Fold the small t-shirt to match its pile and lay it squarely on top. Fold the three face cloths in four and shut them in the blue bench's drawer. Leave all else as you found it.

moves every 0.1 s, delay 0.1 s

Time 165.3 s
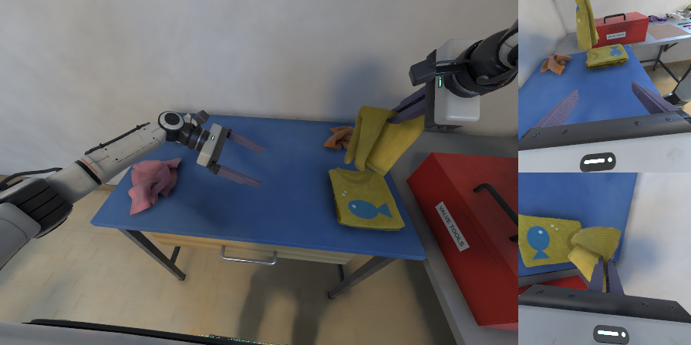C548 R578568353507579561508439579007e624521256 L499609351588547491490500401128e403571292 E506549

hold
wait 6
R492501504 L496500500500500501497
R483502508499500500500 L492500500500500502493
R480503510498500500500 L490500500500500502500
R480503510498500501500 L491500499500500503490
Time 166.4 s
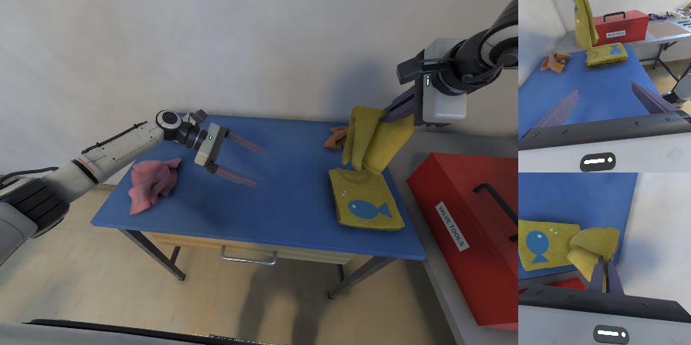C548 R573568355507580560508440579007e622520259 L497609351587549491490500401127e402571292 E506549

R481502509498500501500 L491500499500500503500
R481502509498500500500 L491500499501500503496
R481502510498500500500 L491500499501500503500
R481503510498500500500 L491500499500500503497
R481503509e484495515 L491500499500500503500
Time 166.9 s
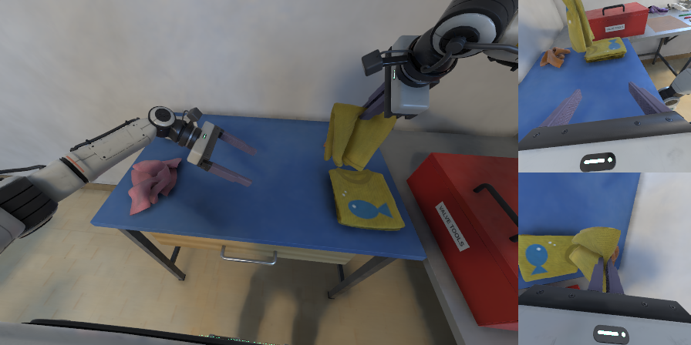C548 R563570360506582556509443582007e614519269 L492609351584554492490500401111e399569291 E506549

R481503509499500500500e484495514 L491500500500500502496
R481502509498500501500 L491500500500500502500
R481503509498500501500 L491501499500500503497
R481503509498500500500 L491501499500501503500
R481502509498500500500 L491500499500501503497
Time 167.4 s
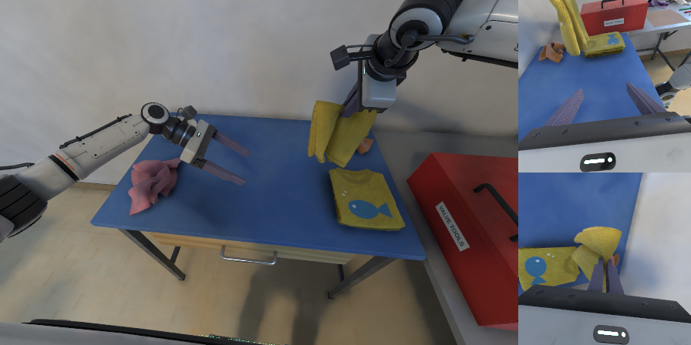C548 R552572365506585553509447584007e605517277 L487609350581558492490500401104e396567290 E506549

R481502510 L491500500501500503500
R481502510499499500500 L491500499501500503496
R480502509498499500500 L491500499500500503500
R480503509498500501500 L491500499500500503497
R481503509498500501500 L491500499500500502500
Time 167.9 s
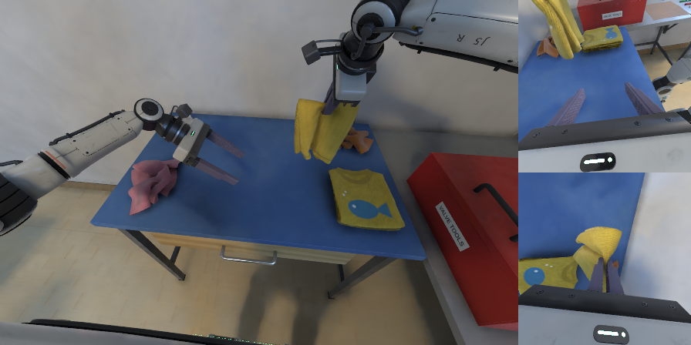C548 R542573370505587550509450586007e594517285 L483609350578562492490500401094e394565290 E506549

R482502509498500500500 L491500499500500502496
R481502509498500500500 L491500500500500503500e495493499
R481503510 L491500500500500503497
R481503510499500500500 L491500499500500503500
R481503509498500500500 L490500499501500503496
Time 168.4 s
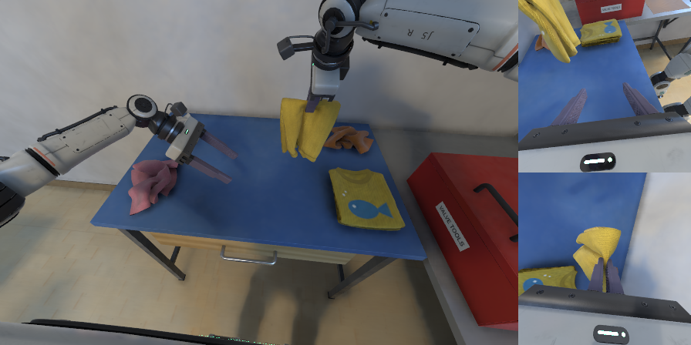C548 R532575376505588546509453588007e582518290 L478609350575566492490500401087e392562289 E506549

R481502508498500500500 L490500499501500503500
R482503508498500501500 L492500499500500503497
R484505507 L493501499500500503500
R486508505499500500500 L493501500
R489510501499500500500 L495500500500500501500
